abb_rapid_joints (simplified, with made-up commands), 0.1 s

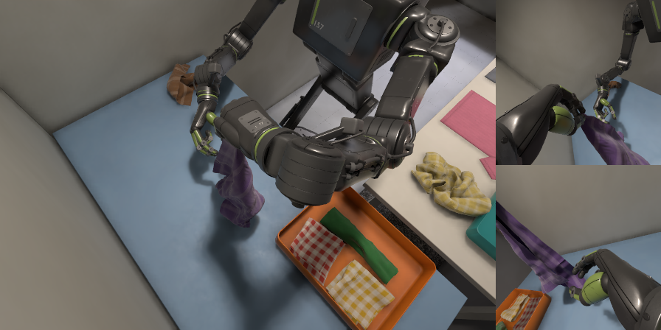R joints 24 18 -28 102 52 -44 52, 523 22 182, 0 92 -39, 100 0 1, 23, tips 15 28 124, 24 66 126, 6 66 125, -10 40 66, -21 39 59. L joints 83 19 -26 49 98 -110 -59, 552 138 411, -5 -34 -94, 13 93 -35, 0, tips 16 -42 122, 23 -56 124, 6 -54 124, -10 -43 56, -22 -42 51. Torso joints 440. Base. Camera 745 349 830, -34 -32 -88, -76 65 5
T_ROB_R: MoveAbsJ [23.7,17.9,-28.4,101.6,52.4,-43.9,52.1], v10, fine, tool0;
T_ROB_R: g_MoveTo 22.7;
T_ROB_R: Set_thumb [14.9,28.4,124.1];
T_ROB_R: Set_index [24.0,66.3,125.6];
T_ROB_R: Set_middle [6.3,65.9,125.4];
T_ROB_R: Set_ring [-9.8,40.4,65.8];
T_ROB_R: Set_little [-20.9,39.1,59.5];
T_ROB_L: MoveAbsJ [83.0,19.4,-25.5,49.5,98.5,-109.9,-58.7], v10, fine, tool0;
T_ROB_L: g_MoveTo 0.0;
T_ROB_L: Set_thumb [16.1,-42.3,122.3];
T_ROB_L: Set_index [23.2,-55.6,124.1];
T_ROB_L: Set_middle [5.5,-53.8,124.1];
T_ROB_L: Set_ring [-10.1,-43.4,55.6];
T_ROB_L: Set_little [-21.9,-41.5,51.0];
Set_torso [440.0];
Set_base [0.0,0.0,0.0];

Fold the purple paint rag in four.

T_ROB_R: MoveAbsJ [23.4,16.5,-29.0,100.7,51.9,-42.5,51.7], v80, fine, tool0;
T_ROB_R: g_MoveTo 24.0;
T_ROB_R: Set_thumb [14.5,27.5,124.2];
T_ROB_R: Set_index [24.2,66.6,125.8];
T_ROB_R: Set_middle [6.3,66.4,125.5];
T_ROB_R: Set_ring [-9.8,40.4,65.3];
T_ROB_R: Set_little [-21.4,39.1,58.9];
T_ROB_L: Set_thumb [17.1,-55.8,116.5];
T_ROB_L: Set_index [22.4,-49.1,121.6];
T_ROB_L: Set_middle [5.4,-47.6,121.2];
T_ROB_L: Set_ring [-10.3,-43.7,55.3];
T_ROB_L: Set_little [-21.5,-41.3,51.5];
